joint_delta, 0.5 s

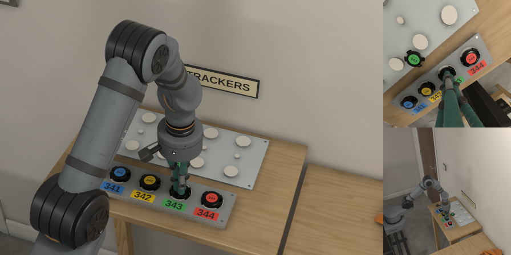R joints -9 19 43 110 -8 32 -22, 564 -40 30, 0 0 -100, 7 -100 0, 2. Torso joints 856. Base. Camera -305 -361 1104, 69 23 -69, 33 -94 1

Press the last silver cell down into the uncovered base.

R502497492499494515499498 T498 B500500500
